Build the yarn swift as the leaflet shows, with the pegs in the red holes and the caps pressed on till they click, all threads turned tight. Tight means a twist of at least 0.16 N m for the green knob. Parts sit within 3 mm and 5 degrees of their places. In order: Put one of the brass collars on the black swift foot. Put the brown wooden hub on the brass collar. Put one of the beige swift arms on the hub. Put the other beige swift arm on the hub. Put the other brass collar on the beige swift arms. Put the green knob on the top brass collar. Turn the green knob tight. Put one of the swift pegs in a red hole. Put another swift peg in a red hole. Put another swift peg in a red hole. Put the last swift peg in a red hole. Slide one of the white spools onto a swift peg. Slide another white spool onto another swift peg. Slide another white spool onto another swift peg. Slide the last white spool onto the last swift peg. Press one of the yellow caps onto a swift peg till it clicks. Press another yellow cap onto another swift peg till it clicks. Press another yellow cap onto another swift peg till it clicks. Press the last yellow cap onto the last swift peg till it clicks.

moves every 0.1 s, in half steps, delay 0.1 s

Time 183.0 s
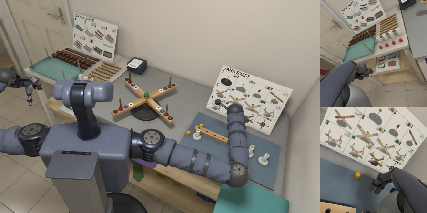C544 R615718447500600500571500571038t515521624i524573626m506574625r490541566l478540559e583677350 L356691455500600500500500400096t515512623i521394624m504394625r487393622l472396602e311673371

R548540450500508500500e489502472
R529536469e495502484
R513530486e496502494 Le500496498
R504516496
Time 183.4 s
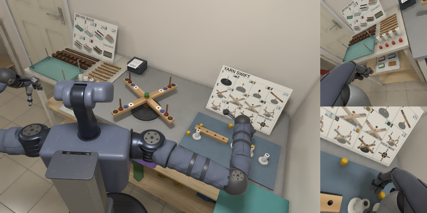C544 R625727436500600500577500564038t515521624i524573626m506574625r490541566l478540559e581678344 L356691455500600500500500400096t515512623i521394624m504394625r487393622l472396602e311674371

hold
hold
hold
hold
R498510502
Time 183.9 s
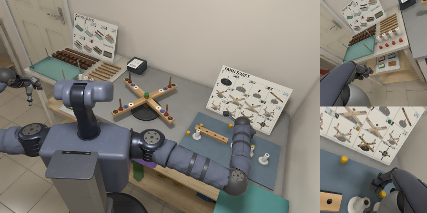C544 R626729436500600500577500564038t515521624i524573626m506574625r490541566l478540559e581678343 L356691455500600500500500400096t515512623i521394624m504394625r487393622l472396602e311673371

R498520502
R500532500
R500540498498502500500t500504500i500495500m500497500
R500534500t500505500m500496500
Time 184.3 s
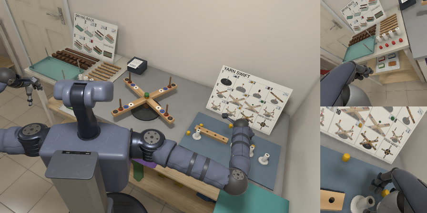C544 R626734436500600500577500564037t515521624i524573626m506573625r490541566l478540559e581678344 L356691455500600500500500400096t515512623i521394624m504394625r487393622l472396602e311673371

R500524500t500505500i500494500m500496500
R500514500t500504500i500494500m500496500
Rt500504500i500494500m500496500
R500500500t500504500i500494500m500496500
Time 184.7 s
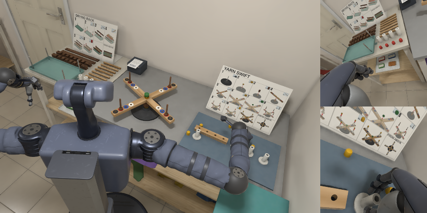C544 R625739436500600499577501564025t515527624i524565626m506568625r490541566l478540559e581678345 L356691455500600500500500400096t515512623i521394624m504394625r487393622l472396602e311673371

Rt500504500i500494500m500496500
Rt500504500i500494500m500496500
Rt499500500m500496501
Ri500499499m500496500
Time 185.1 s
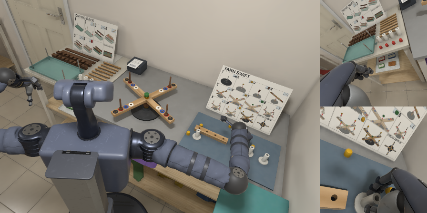C544 R625739436500600499577501564016t515530625i524560626m506563625r490541566l478540559e581678345 L356691455500600500500500400096t515512623i521394624m504394625r487393622l472396602e311673371

R500502500m500495500
Rm500497500
Rt501509498i499495499m500498499r500500499
R500498500t502515496i499492498m500496497r500500497l501500498
R498486500t501513497i499493499
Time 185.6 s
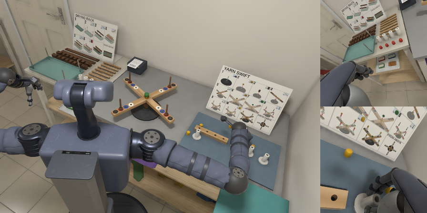C544 R625739436500600499577500564015t515529625i524558625m506560626r490541566l478540559e581678345 L356691455500600500500500400096t515512623i521394624m504394625r487393622l472396602e311673371

R496470502t501513496i499493498m500494497r500500497l501500497
R482450511r500500497e498506496
R465436521500498500500r500500497l501500498
R445436536500494500500t502512497r500500497l500500498
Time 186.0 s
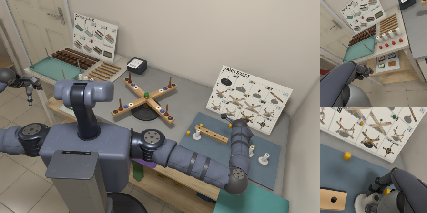C544 R624733437500600499577500564013t514531624i525557626m507560625r490540562l479540556e581678344 L356691455500600500500500400096t515512623i521394624m504394625r487393622l472396602e311673371

R428444547500490500500t503514496i498493497r500500497l500500498
R418456553500486500500t503516495i497492497m499493497l500500498
R416464555500486500500t503518495i497491497m499492497r500501497l500501498
R412472557500486502500t503517495l500501498
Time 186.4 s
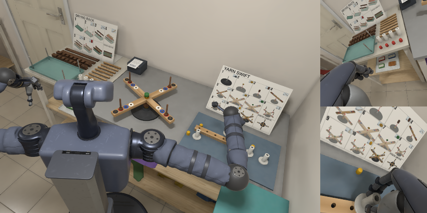C544 R609720446500600500573500569013t514531624i524557625m506560625r490540559l479540554e583677348 L356691455500600500500500400096t515512623i521394624m504394625r487393622l472396602e311673371

R412476557500486502500i498490496
R412480559500486502500r500501499l500501499e518502561
R410480559500486500500e515506569
R410480557500486500500
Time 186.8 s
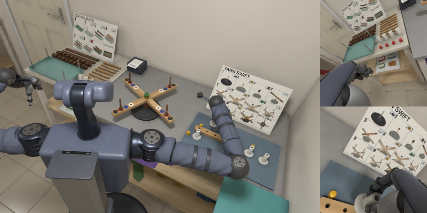C544 R590715458500600500565500576013t515531624i523558626m506560625r490541557l478541552e586677360 L356691455500600500500500400096t515512623i521394624m504394625r487393622l472396602e311673371

R412480557500488502500t502517495r499501499
R412480557500488502500
R410480559500486500500
R410482559500486500500
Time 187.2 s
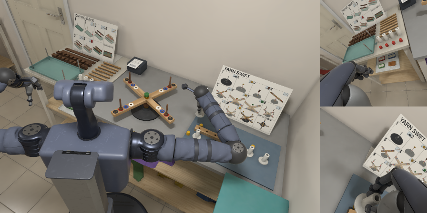C544 R571711471499600500557501582013t514531624i523557625m506560625r490542556l478542551e588676377 L356691455500600500500500400096t515512623i521394624m504394625r487393622l472396602e311673371

R412480557500488500500
R412480557500488500500e483490591
R410480557500488502500e476486593
R410480557500488502500e471484591
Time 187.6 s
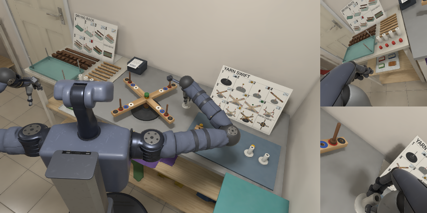C544 R551706483500600499549501587013t514531624i523557625m506560625r490542556l478542551e586675397 L356691455500600500500500400096t515512623i521394624m504394625r487393622l472396602e311673371

R410482557500486500500
R412480557502486500500
R412480557502488500500
R412480557500488500500
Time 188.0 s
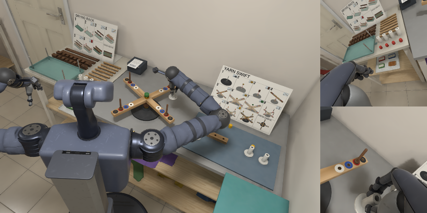C544 R531702496499600499540501592013t514531624i523557625m506560625r490542556l478542551e578672417 L356691455500600500500500400096t515512623i521394624m504394625r487393622l472396602e311673371

R410480557500488500500
R410480557502488500500
R412480557502486502500e435484566
R412480557502486502500e430480561
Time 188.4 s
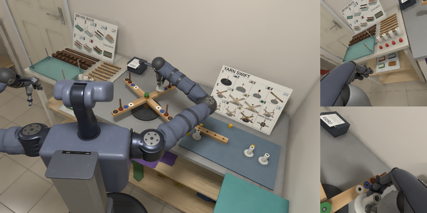C544 R512698508500600499532501595013t514531624i523557625m506560625r490542556l478542551e565670435 L356691455500600500500500400096t515512623i521394624m504394625r487393622l472396602e311673371

R412480557502488500500e426482557
R410482557500488500500e420482553
R410480557500486500500
R412482557502486500500
